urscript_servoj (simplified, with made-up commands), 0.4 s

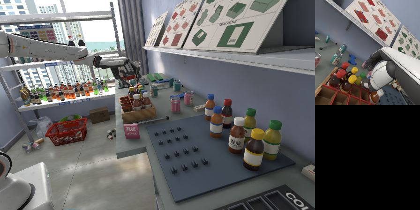R joints -24 3 101 -83 57 71, 704 102 1016, 41 -21 -89, 79 -40 46, 41, tips 21 35 177, 34 97 178, 9 97 178, -14 57 88, -31 56 81. Torso joints 305. Base. Camera 291 -667 1219, 55 74 -39, 78 -63 -8
servoj([-0.4187, 0.0451, 1.7645, -1.4476, 0.9978, 1.2356])
rq_move(179)
set_thumb([0.021, 0.035, 0.177])
set_index([0.034, 0.097, 0.178])
set_middle([0.009, 0.097, 0.178])
set_ring([-0.014, 0.057, 0.088])
set_little([-0.031, 0.056, 0.081])
set_torso([0.305])
set_base([0.000, 0.000, 0.0000])

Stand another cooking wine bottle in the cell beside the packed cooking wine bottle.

servoj([-0.2050, -0.0654, 1.8306, -1.3063, 0.7703, 1.1187])
set_thumb([0.021, 0.036, 0.177])
set_ring([-0.014, 0.057, 0.094])
set_little([-0.030, 0.055, 0.085])
set_base([0.000, 0.000, 0.0002])
